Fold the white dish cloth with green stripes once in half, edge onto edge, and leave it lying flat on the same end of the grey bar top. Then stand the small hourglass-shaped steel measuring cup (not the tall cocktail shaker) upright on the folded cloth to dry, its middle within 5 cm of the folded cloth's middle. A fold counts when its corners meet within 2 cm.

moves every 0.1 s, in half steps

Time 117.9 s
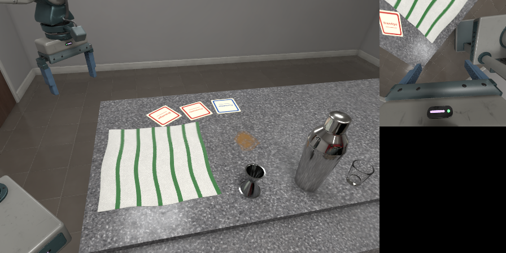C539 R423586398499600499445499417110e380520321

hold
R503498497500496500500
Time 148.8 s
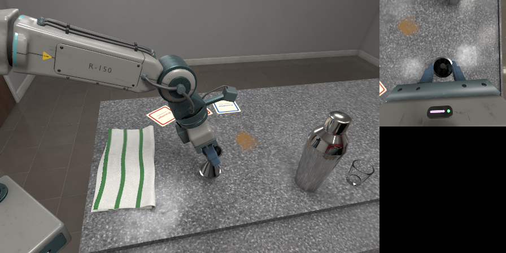C539 R513608355539592508521500402042e410530323

R396500528
R396500526
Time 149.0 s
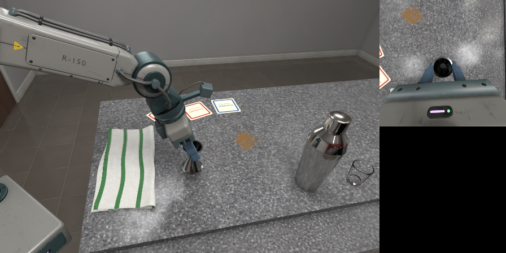C539 R505608358539592508521500402042e401526322

R394500526
R394500526
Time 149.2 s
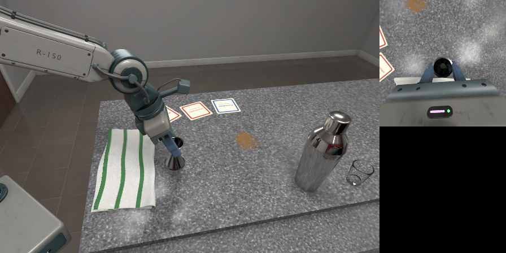C539 R493608360539592508521500402042e393522320

R396500526
R398502527
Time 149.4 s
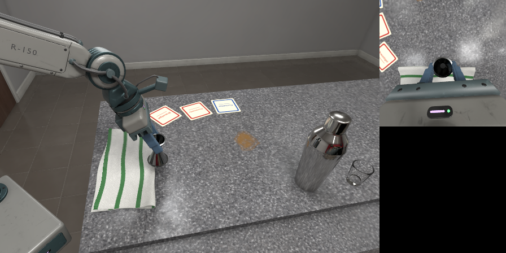C539 R479608364539592508521499402042e386520317

R409510525
R424518520
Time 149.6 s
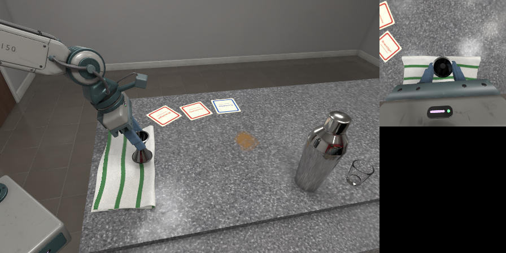C539 R468609367539592508521499402042e381519314

R448518513
R470514508
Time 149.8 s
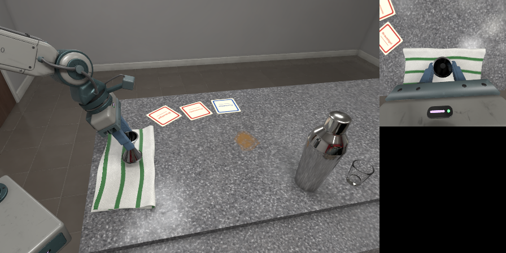C539 R462611368538592508521499402042e378519313

R487508503
hold
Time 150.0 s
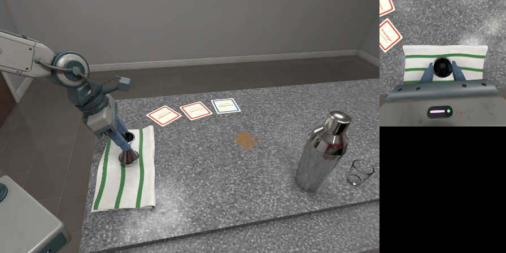C539 R461612369538592508521499402042e378518313

R500500500502500500500
hold
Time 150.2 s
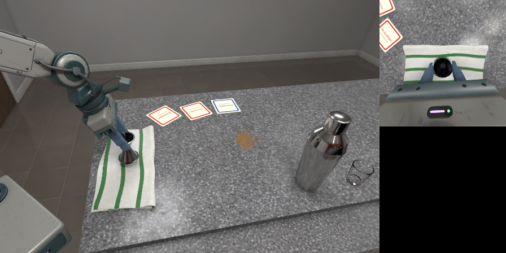C539 R461612369538592508521500402042e378518313

hold
R500506500
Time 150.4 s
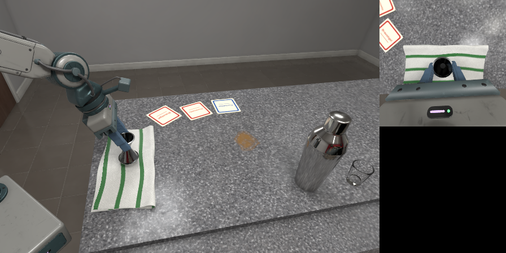C539 R461612369538592508521500402042e378518313

R500514500
R500520500
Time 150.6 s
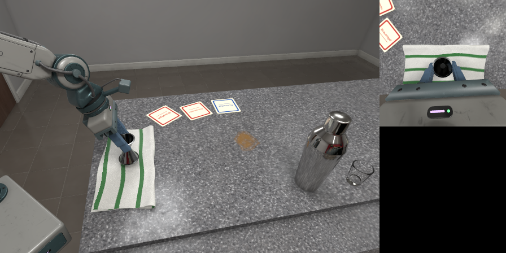C539 R461613369538592508521500402042e378519313

R500522500
R500520500
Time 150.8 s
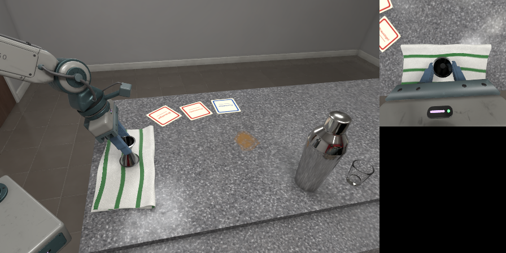C539 R461616369538592508521500402042e379519314

R500514500
R500506500
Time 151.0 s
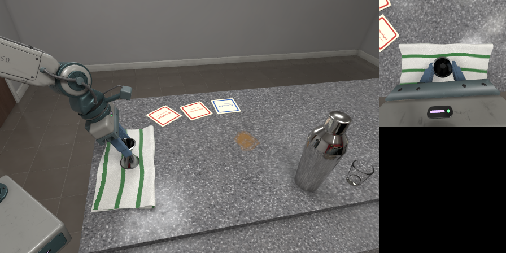C539 R461618369538592508521500402042e380519314

hold
hold
